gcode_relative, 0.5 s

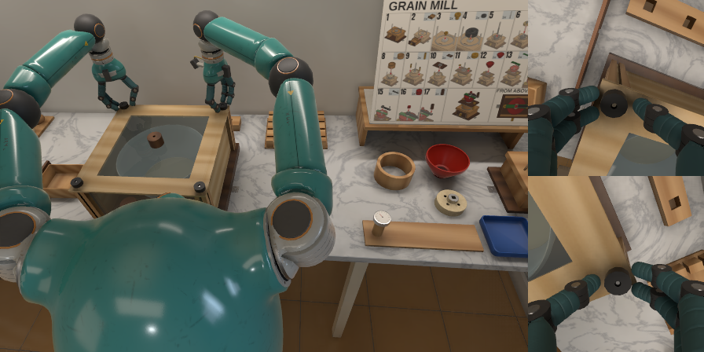R 572 -48 1066, -1 1 -100, 88 -48 -1, 31, tips 0 -24 145, 12 23 146, -12 23 146. L 609 265 1065, 0 0 -100, 20 -98 0, 33, tips 0 26 146, 12 -25 147, -12 -25 146. Base. Camera -261 -201 1667, 66 4 -75, -2 -100 -6

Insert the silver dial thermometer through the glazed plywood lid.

T1 G91 G1 X-10.6 Y-13.2 Z25.1 A-0.3 B0.1 C2.7 S34.1
T1 M100 (thumb) 0.0 -2.2 0.0
T1 M100 (index) 0.0 2.3 -0.7
T1 M100 (middle) 0.0 2.1 -0.1
T2 G91 G1 X-0.3 Y0.4 Z27.0 A0.0 B0.0 C0.0 S34.5
